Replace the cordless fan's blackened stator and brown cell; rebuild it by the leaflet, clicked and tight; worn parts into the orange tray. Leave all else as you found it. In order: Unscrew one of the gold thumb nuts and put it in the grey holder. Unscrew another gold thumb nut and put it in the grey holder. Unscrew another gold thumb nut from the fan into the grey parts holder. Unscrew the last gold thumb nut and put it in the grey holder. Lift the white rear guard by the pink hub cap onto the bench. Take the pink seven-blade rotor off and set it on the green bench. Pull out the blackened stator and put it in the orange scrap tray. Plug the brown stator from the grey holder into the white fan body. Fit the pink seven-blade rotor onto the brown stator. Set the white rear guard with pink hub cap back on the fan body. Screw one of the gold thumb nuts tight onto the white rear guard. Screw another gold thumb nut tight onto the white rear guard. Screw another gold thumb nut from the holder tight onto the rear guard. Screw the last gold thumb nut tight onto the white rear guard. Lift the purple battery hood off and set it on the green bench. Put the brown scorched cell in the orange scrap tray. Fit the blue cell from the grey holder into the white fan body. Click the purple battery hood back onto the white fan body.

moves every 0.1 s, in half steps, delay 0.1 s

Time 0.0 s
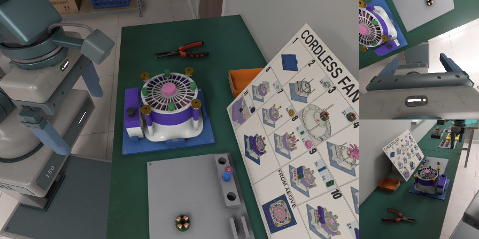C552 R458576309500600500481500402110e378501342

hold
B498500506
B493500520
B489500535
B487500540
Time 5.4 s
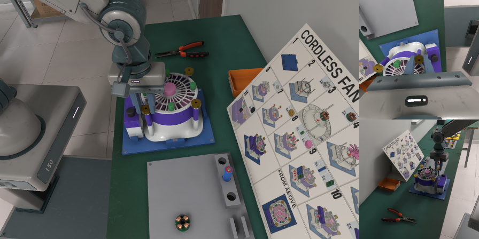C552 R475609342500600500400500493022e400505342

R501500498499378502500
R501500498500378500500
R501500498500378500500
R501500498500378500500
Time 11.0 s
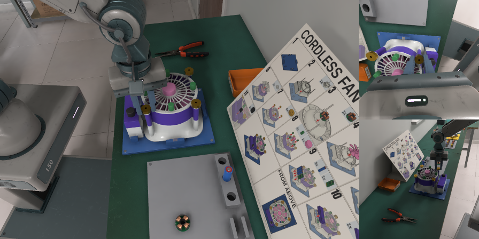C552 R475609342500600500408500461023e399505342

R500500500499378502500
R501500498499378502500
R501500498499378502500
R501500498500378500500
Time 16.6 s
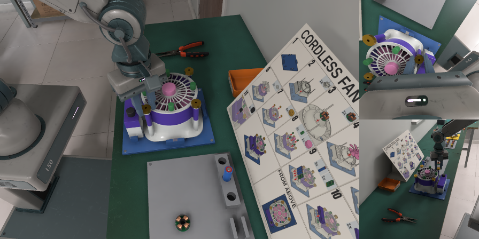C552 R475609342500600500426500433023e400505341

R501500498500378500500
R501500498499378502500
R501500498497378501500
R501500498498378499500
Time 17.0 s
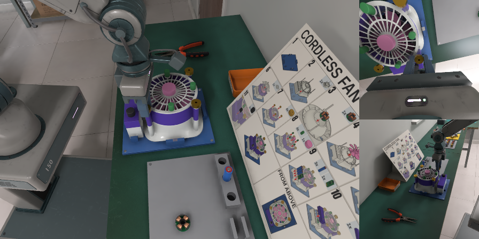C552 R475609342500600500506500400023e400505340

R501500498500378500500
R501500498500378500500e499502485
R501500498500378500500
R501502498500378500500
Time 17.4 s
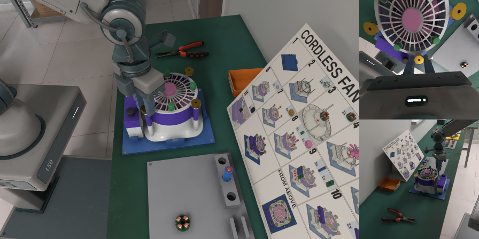C552 R475609342500600500582500442023e400505338

R501502498500378500500
R501502498499378502500
R501502498499378502500
R501502498499378502500
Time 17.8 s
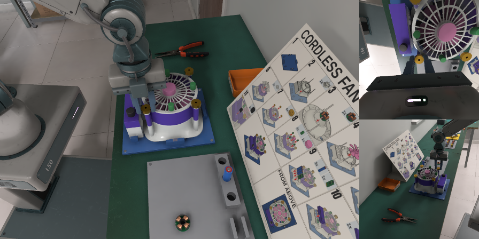C552 R475609342500600500596500527023e400505335

R501502498500378500500
R501502498499378502500
R501502498499386502500e503504478
R501502498500428500500
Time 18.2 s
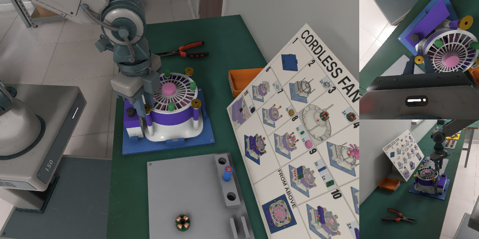C552 R475609342500600500539500592023e400506333

R501502498500472500500
hold
hold
R501502498500552500510
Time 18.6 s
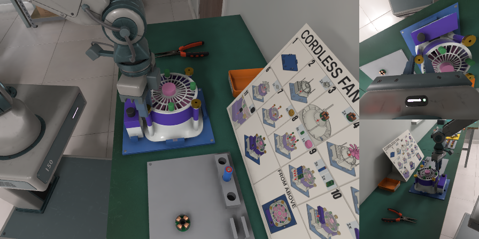C552 R475609342500600500518500598023e400506331

R501502498498602499507
R501502498498622499500
R500500500501622498500
R500498500501622498500
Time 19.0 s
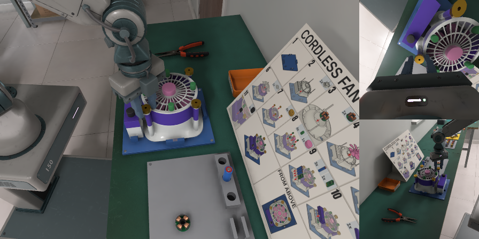C552 R475609342500600500576500564030e400506333

R500498500500622500500
R499500502500622500500
R500500500500622500500
R500500500500622500500
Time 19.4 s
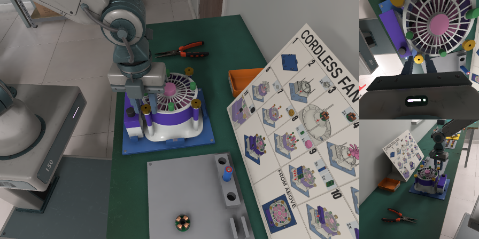C552 R475609342500600500598500481030e400505336

R500500500500622500500
R500500500498622499500
R500498500498622499500
R500498500500620500500
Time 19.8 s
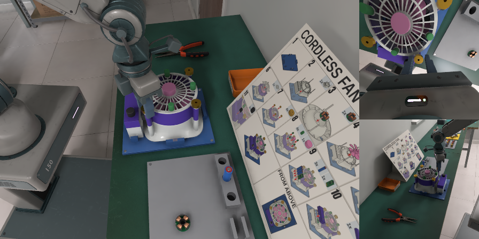C552 R475609342500600500546500411030e400505338

R500500500501620498500
R500500500501622498500
R500500500500622500500
R500500500500622500500
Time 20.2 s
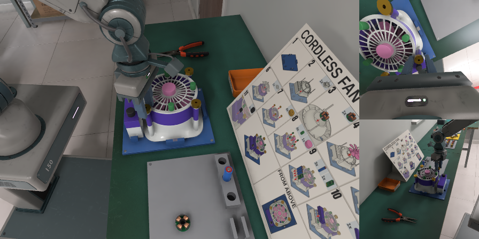C552 R475609342500600500460500408030e399505340

R500500500500622500500
R499500502501622498500
R500500500501622498500
R500500500500622500500
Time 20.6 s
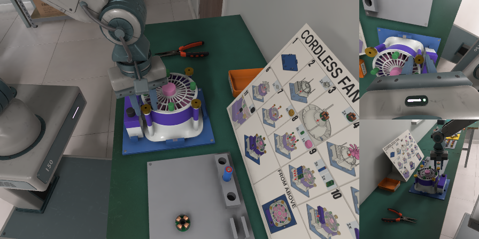C552 R475609342500600500404500474030e400505342

R500500500500622500500
R500500500500622500500
R500500500501614498500
R500500500500572500500
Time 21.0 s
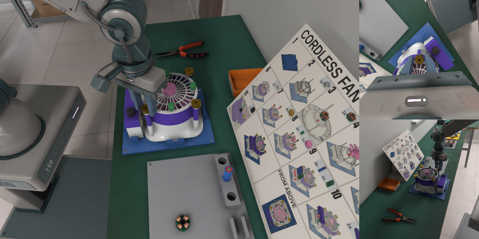C552 R475609342500600500419500558030e400505343

R500500500500518500469
R500500500500454500500
R498498499500406500500
R501498498500382500500
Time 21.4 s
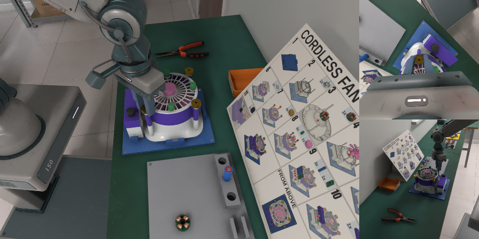C552 R475609342500600500417500556023e400505344

R501500498500378500500
R501500498500378500500
R501500498500378500500
R500500500500378500500e498500487
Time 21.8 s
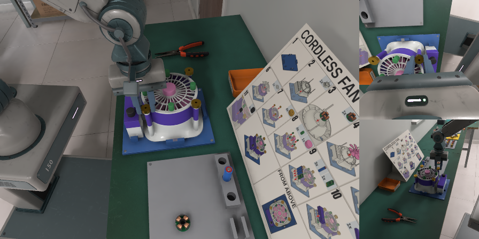C552 R475609342500600500404500471022e400505342

R500500500500378500500
R500500500500378500500
R501500498500378500500
R501500498500378500500
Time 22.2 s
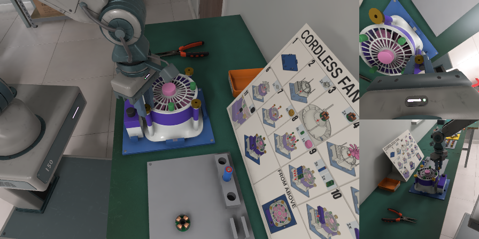C552 R475609342500600500462500407022e399505340

R501500498500378500500
R501500498498378499500
R501500498498378499500
R501500498499378502500
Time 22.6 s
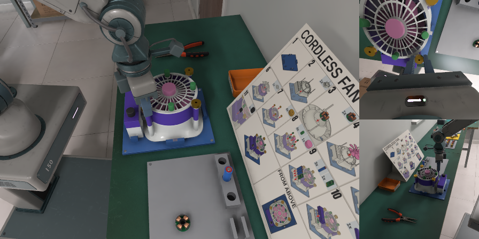C552 R475609342500600500549500413022e399505339

R501500498499378502500
R501500498500378500500
R501500498500378500500
R501500498500378500500e500502483
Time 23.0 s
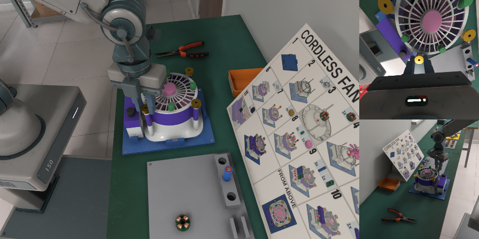C552 R475609342500600500599500483022e400505337

R501500498500378500500
R501502498500378500500
R501502498499378502500
R501502498499378502500
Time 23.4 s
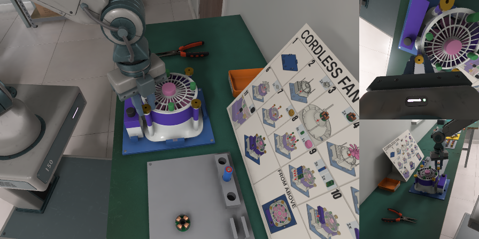C552 R475609342500600500575500566022e399505334

R501502498500386500500
R501502498500428500500
hold
R501502498500496500500
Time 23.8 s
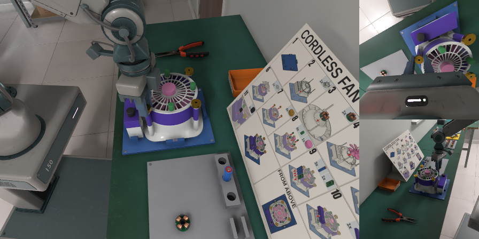C552 R475608342500600500519500598022e400506332

hold
hold
R501502498498550499510
R501502498498600499509
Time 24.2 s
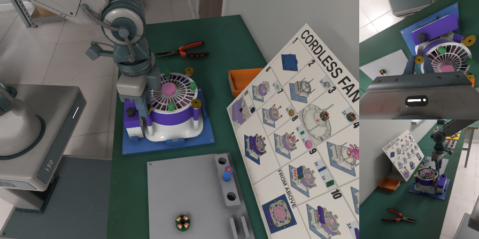C552 R475608342500600500522500598022e400506332

R500500500500622500500
R500498500500624500500
R500498500500622500500
R500500500501622498500
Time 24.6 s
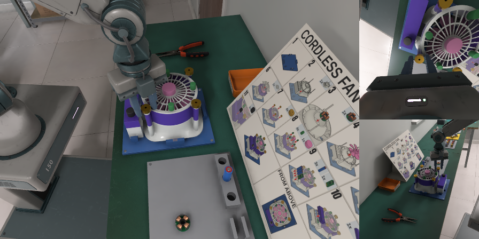C552 R475609342500600500589500546031e400505335

R500500500499622497500
R500500500500622500500
R500500500500622500500
R500500500500622500500
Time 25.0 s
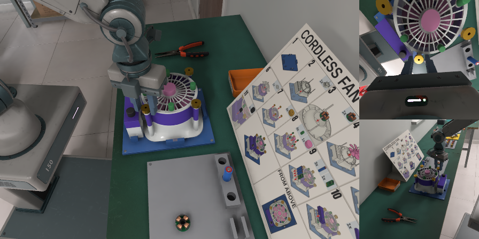C552 R475609342500600500591500459031e399505337

R500500500500622500500
R500500500500622500500
R500498500500622500500
R500498500500620500500
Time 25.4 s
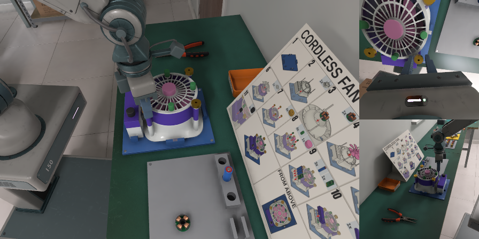C552 R475609342500600500525500403031e400505339

R500500500500620500500
R500500500501622498500
R500500500501622498500
R500500500500622500500
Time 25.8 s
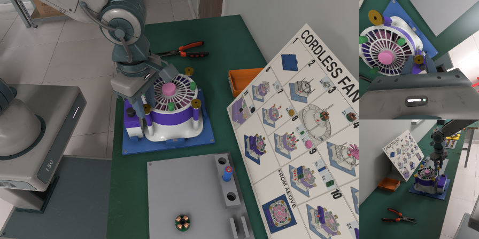C552 R475609342500600500441500419031e399505341

R500500500500622500500
R500500500500622500500
R500500500500622500500
R500500500500622500500
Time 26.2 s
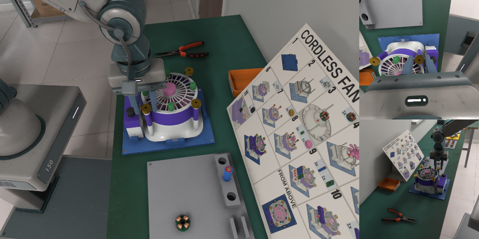C552 R475609342500600500400500496031e399505342

R500500500500622500500
R498500499501614498500
R500500500500572500500
R500498500500518500469
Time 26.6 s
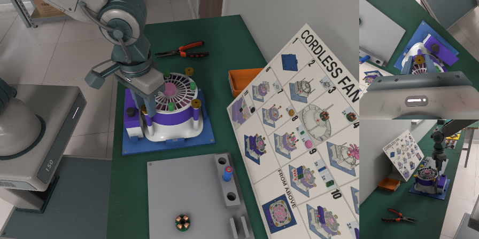C552 R475609342500600500430500571031e399505344

R500500500500454500500
R501500498500406500500
R501500498500382500500
R501498498500378500500
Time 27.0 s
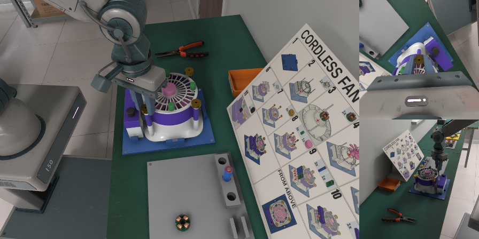C552 R475609342499600500407499537023e400505344

R500498500500378500500e498500487
R500498500500378500500
R500498500500378500500
R500498500500378500500
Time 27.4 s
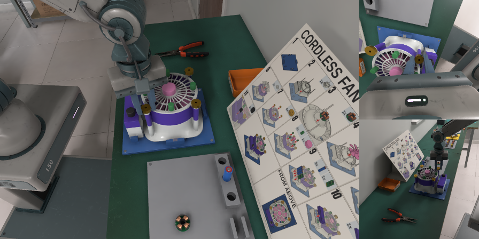C552 R475609342500600500413500451023e399505341

R501498498500378500500
R501498498500378500500
R501498498500378500500
R501496498500378500500
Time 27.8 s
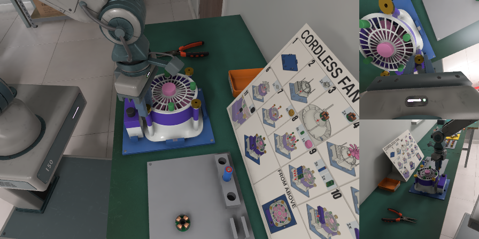C552 R475608342500600500484500401023e399505340

R501496498500378500500
R501496498500378500500
R501496498499378502500
R501496498497378501500
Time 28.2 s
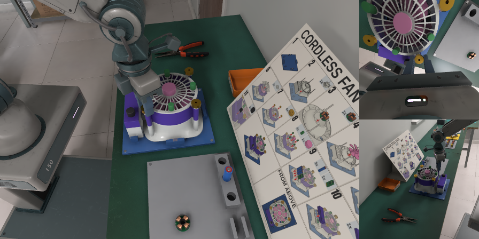C552 R475608342500600501567500426023e399505339

R501496498500378500500
R501496498500378500500e497500484
R501496498500378500500
R501496498500378500500
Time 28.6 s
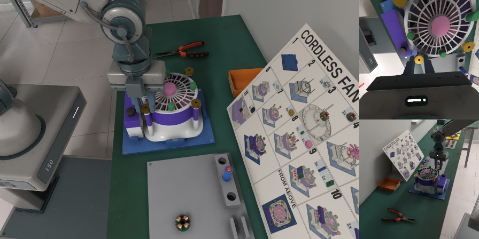C552 R475608342500600500600500506023e399505337

R501496498500378500500
R501498498500378500500
R500500500499378502500
R499500502499386502500
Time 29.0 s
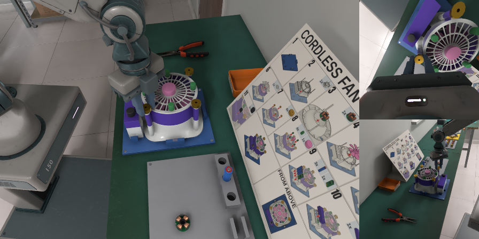C552 R476607342500600500558500581023e399505334

R500500500500428500500
hold
R498500499500496500500
hold
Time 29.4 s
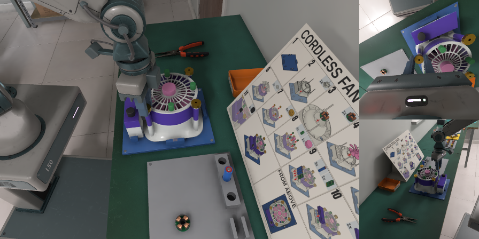C552 R475608342500600500519500598023e399506332

hold
R509474486500522500500
R518456466500544500500
R532474439500558500500
R544512418500564500500
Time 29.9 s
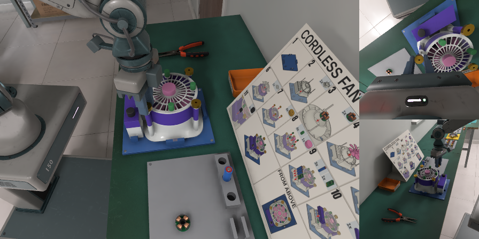C552 R477603339500600500533500594023e398505333

R547546415500566500500
R542566423498566499500
R540578429498564499500
R540580429499564497500
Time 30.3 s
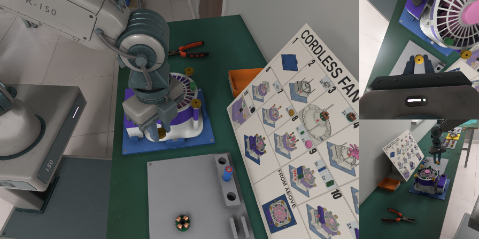C552 R487610322499600500573500568023e409510324

R536582432499564497500
R532580439498562499500
R522570461498548499500
R510556482499532497500
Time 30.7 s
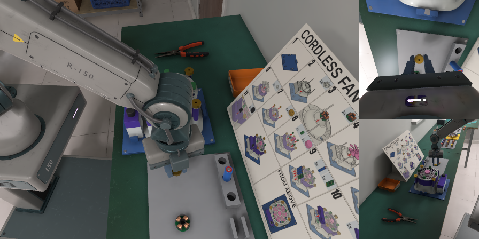C552 R494627308499600500596501528023e422519316

R501538496499516497500
R500526500
R500514500
hold
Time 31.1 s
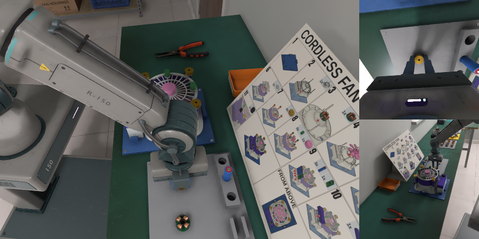C552 R496636306500600500599500513023e427523315

hold
R499506502499498502513
hold
R500504500500500500500
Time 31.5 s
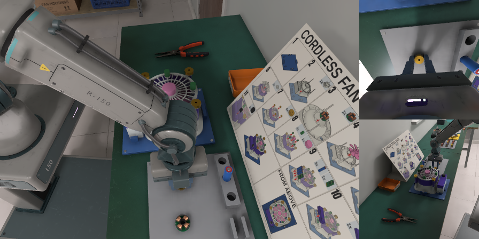C552 R496637306500600500599500513036e427523315

R500502500
R500490500500512500500
R501468503500534500500
R502452507500562500500
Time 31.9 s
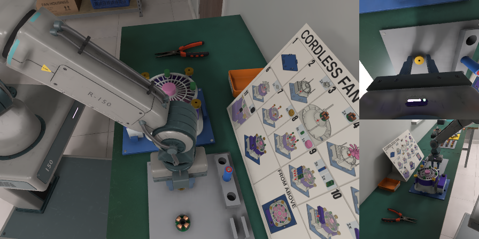C552 R496637306500600500600500510036e427523315

R504450514501586498500
R505456521501600498500
R507460528500606500500
R510464533500606500500
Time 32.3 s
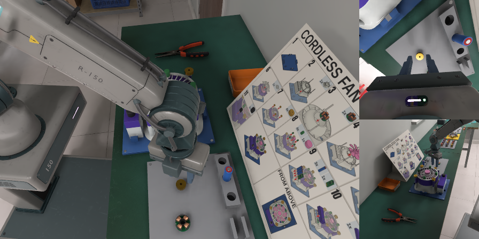C552 R496627309500600500589500454036e424519322

R512464534500606500500
R509464535501606498500
R507464534501606498500
R507464534500606500500
